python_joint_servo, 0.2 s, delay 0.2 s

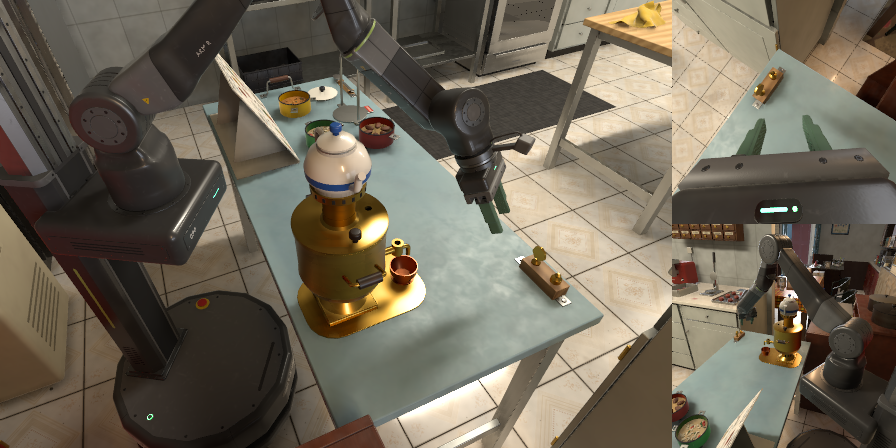R joints -10 60 74 -35 24 58, 763 12 171, 46 -16 -88, -33 -94 0, 52. Torso joints 531. Camera 567 -629 722, -14 72 -68, 99 15 -4
arm.servo_j([-0.168, 1.055, 1.283, -0.610, 0.423, 1.020])
arm.gripper.move(0.052)
torso.move(0.531)

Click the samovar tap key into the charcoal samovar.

arm.servo_j([-0.104, 1.187, 0.965, 0.012, 0.502, -0.020])
